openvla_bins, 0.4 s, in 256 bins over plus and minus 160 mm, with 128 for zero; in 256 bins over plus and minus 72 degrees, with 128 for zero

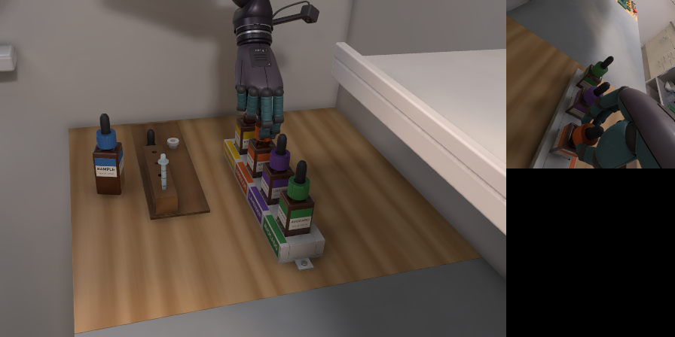R 20 -72 887, -6 84 53, 19 53 -82, 24, tips 15 26 124, 24 65 125, 6 66 125, -10 43 56, -22 42 51. Base. Camera 534, 7 -84 -53

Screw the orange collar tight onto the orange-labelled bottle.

128 129 128 128 132 131 85 127 114 131 129 138 129 128 137 130 128 128 128 128 128 128 128 128 128
